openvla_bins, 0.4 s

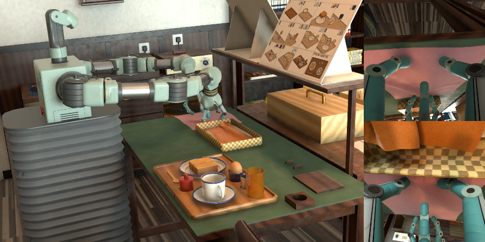R 136 -6 2259, 6 78 62, -98 -7 19, 55, tips 0 -37 147, 29 17 147, -32 18 147. L 84 -53 2420, 27 96 0, 68 -19 71, 56, tips 0 37 146, 30 -19 146, -31 -18 147. Base. Camera 702, -6 -95 -30

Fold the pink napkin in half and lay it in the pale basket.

134 127 129 128 128 128 102 128 128 128 129 129 128 128 128 128 134 127 130 128 128 128 115 128 128 128 129 128 128 128 128 128 128 128 128
